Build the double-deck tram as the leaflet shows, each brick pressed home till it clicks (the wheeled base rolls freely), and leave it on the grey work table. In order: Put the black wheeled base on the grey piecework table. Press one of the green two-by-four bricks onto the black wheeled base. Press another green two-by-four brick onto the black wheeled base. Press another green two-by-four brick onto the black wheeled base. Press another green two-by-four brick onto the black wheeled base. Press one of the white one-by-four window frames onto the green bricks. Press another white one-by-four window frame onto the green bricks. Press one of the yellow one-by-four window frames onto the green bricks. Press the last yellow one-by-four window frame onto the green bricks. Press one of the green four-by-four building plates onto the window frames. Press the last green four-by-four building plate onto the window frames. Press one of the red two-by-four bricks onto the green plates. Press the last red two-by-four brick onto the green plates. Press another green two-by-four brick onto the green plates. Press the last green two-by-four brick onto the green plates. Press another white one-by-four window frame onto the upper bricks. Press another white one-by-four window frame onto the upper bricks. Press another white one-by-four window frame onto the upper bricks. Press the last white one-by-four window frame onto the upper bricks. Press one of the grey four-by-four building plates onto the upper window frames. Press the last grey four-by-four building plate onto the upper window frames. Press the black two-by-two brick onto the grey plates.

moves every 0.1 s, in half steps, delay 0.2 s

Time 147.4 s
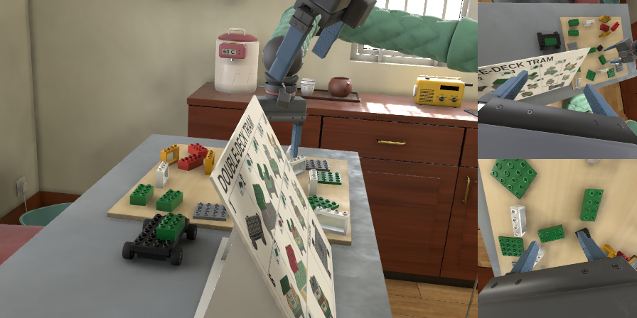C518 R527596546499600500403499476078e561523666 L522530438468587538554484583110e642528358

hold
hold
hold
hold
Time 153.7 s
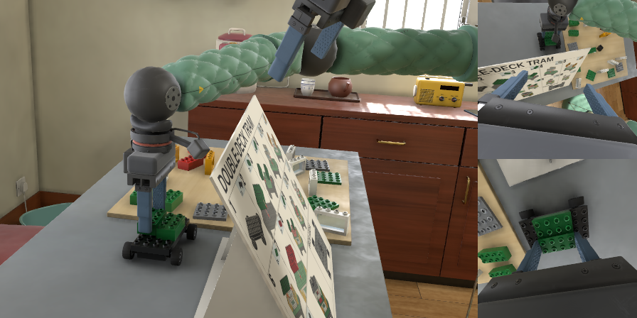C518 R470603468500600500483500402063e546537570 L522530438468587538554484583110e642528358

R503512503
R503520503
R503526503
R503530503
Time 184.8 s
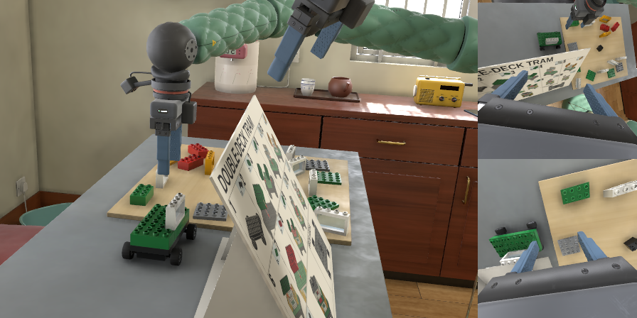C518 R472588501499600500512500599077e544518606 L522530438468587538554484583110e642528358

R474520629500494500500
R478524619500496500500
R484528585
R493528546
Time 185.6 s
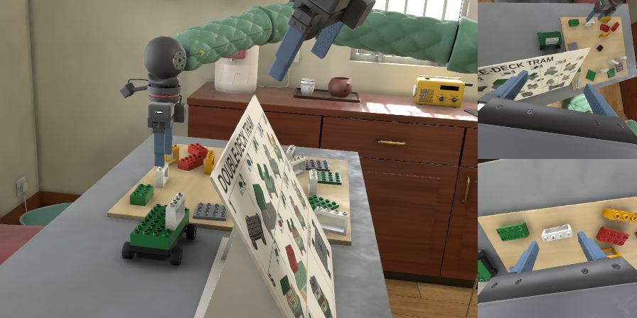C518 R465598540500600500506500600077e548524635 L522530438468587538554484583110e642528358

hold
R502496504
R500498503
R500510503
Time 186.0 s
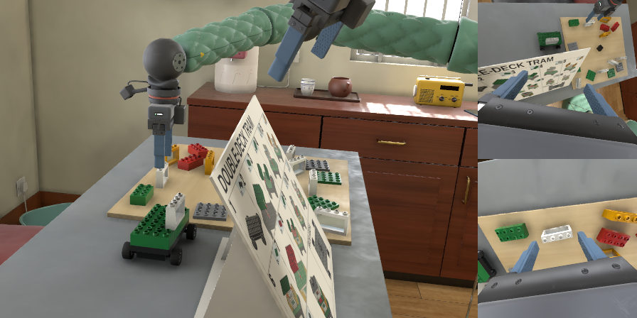C518 R465599540500600500506500600077e548524635 L522530438468587538554484583110e642528358

R500522503500502500500
R502528504
R500526503
R500520503
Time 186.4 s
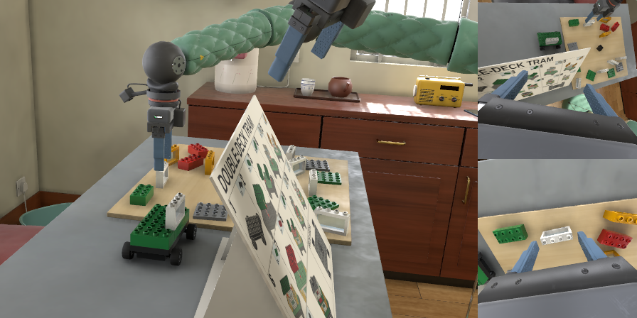C518 R465602540500600500506500600077e548525635 L522530438468587538554484583110e642528358

R502512501
R503504503
hold
hold
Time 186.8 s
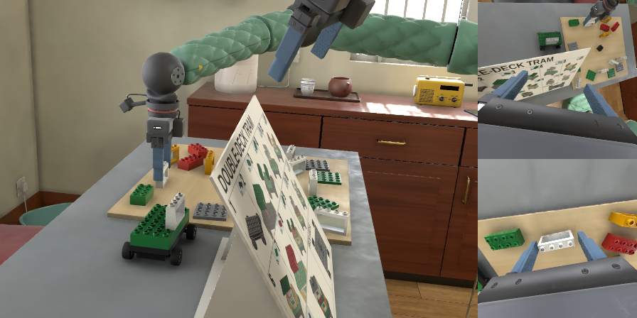C518 R464607540500600500507500600077e548528635 L522530438468587538554484583110e642528358

R502498501500500500473
hold
hold
hold
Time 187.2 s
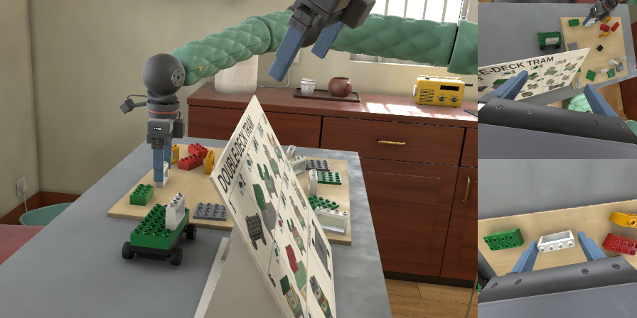C518 R465607540500600500506500600077e548528635 L522530438468587538554484583110e642528358

hold
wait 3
R502480501
R501462498
R503444484
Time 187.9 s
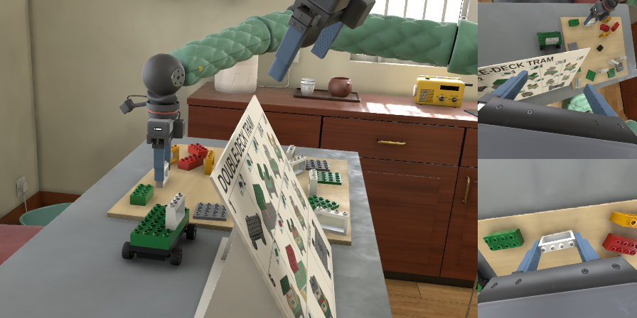C518 R465607540500600500507500600063e548528635 L522530438468587538554484583110e642528358

R505438465
R507438441500502500500e489480434
R506446420500504500500e486486413
R507456397500506500500e485490392
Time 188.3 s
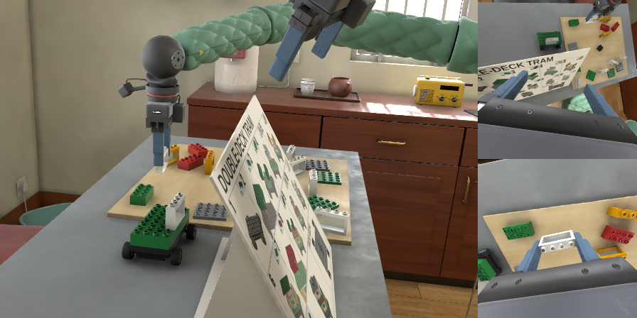C518 R465596535500600500507500600063e547524632 L522530438468587538554484583110e642528358

R510472384500506500500
R510484371499508502500
R511492364499508502500
R511498364499506502500
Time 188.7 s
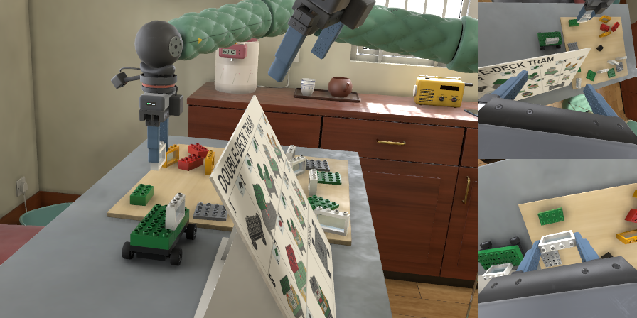C518 R466588513500600500511500599063e545519615 L522530438468587538554484583110e642528358

R512498362500506500500
R511504380500506500500
R509508401
R506512430499502502500
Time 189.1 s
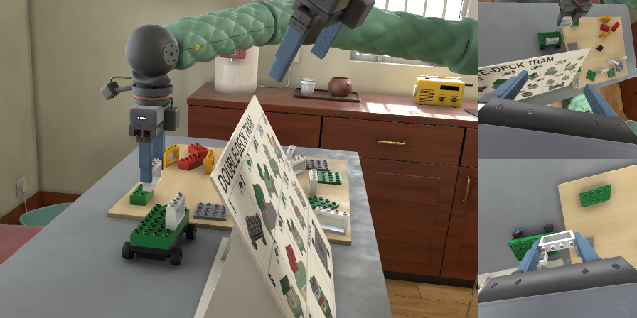C518 R467589484501600500516499599063e545521588 L522530438468587538554484583110e642528358

R507512451499502502500
R504512473
R503510487
R501506498
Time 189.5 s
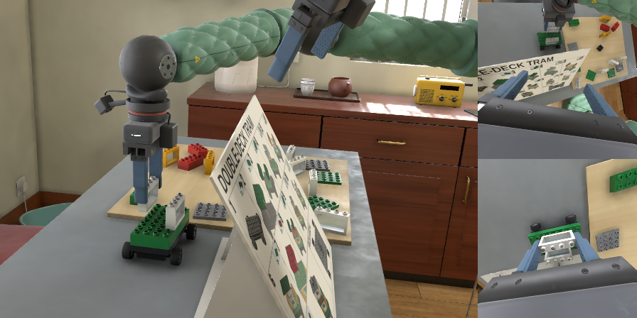C518 R468592469501600500518500598063e547525570 L522530438468587538554484583110e641528358

hold
hold
hold
hold
hold
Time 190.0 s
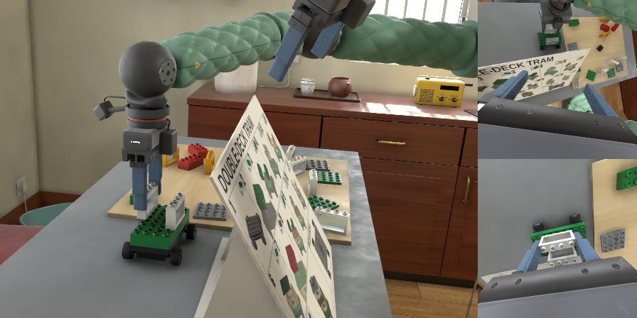C518 R468593468500600500518500598063e547526568 L522530438468587538554484583110e642528358

hold
R502502504
R502508504
R503510503
R503506503
R503502503
R502502504
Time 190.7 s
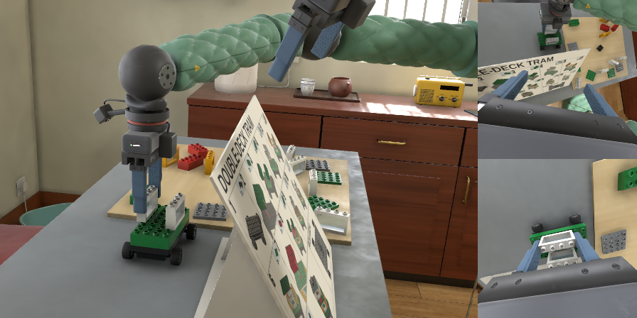C518 R468595468500600500518500598063e547527568 L522530438468587538554484583110e642528358

R503510503
R503518503
R503522503
R503522503500500500500
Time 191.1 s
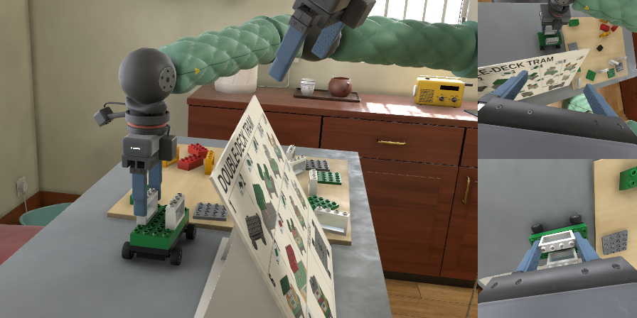C518 R468596468500600500518500598063e547528568 L522530438468587538554484583110e642528358

hold
R503520503
R503508503
R503498503
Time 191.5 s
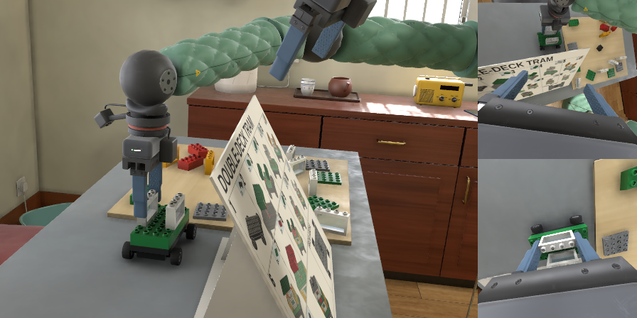C518 R468597468500600500518500598063e547529567 L522530438468587538554484583110e641528358

R503496503
hold
hold
hold
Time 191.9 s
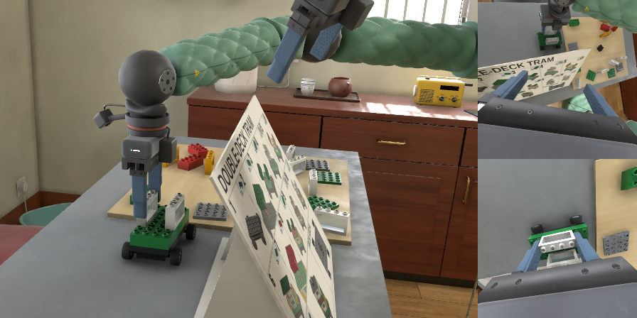C518 R468597468500600500518500598063e547529568 L522530438468587538554484583110e641528358

hold
R503496503500500500511
hold
hold
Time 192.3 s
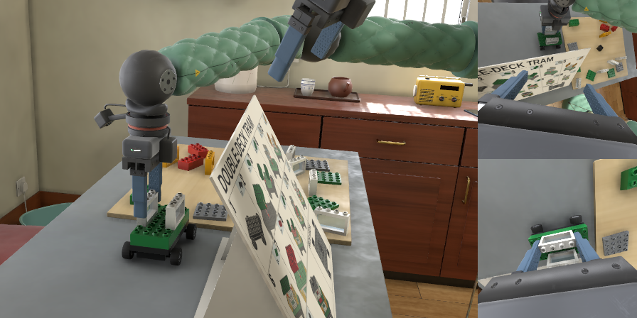C518 R468597468500600500518500598063e547528568 L522530438468587538554484583110e642528358

hold
hold
R502496504
hold
hold
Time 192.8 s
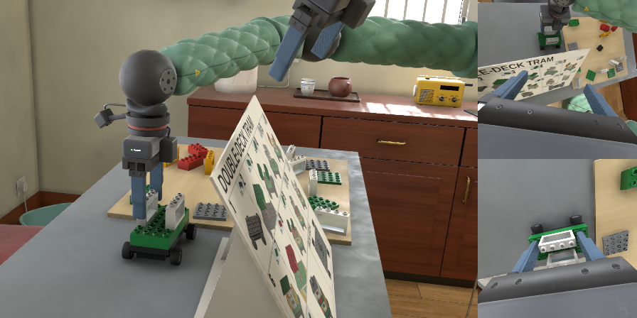C518 R468597468500600500518500598074e547528568 L522530438468587538554484583110e642528358

R503472503
R503446505
R502436523500498500500
R502446545500494500460
R498466581500478500460
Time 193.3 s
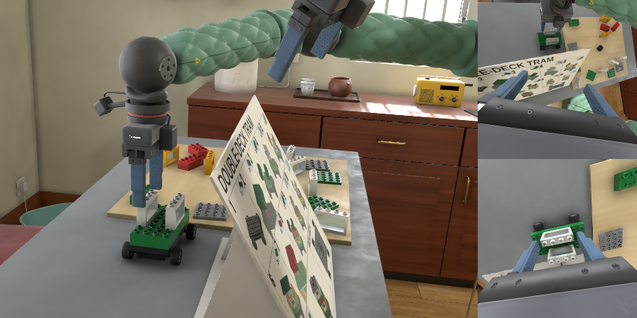C518 R468590468500600500517500598074e547525568 L522530438468587538554484583110e642528358

R497488614500462500460
R495502636500452500474
R496508637498448499500e489508605
R497510632500448500500
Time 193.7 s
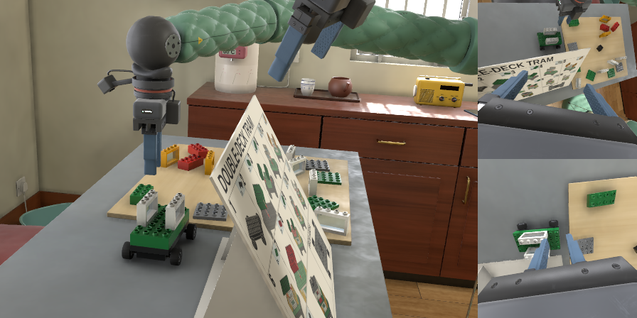C518 R467585487500600500498500600034e545520585 L522530438468587538554484583110e641528358

R497510632500448500500
R499512634500446500500
R498512635501446498500
R496512637501446498500
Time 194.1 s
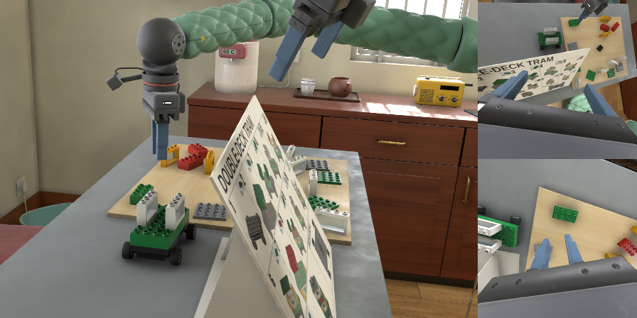C518 R467587514499600500461500592029e545520612 L522530438468587538554484583110e642528358

R495512636500446500500
R496512637500446500500
R497510632500448500500e522518580
R497512632501450498500e524516574
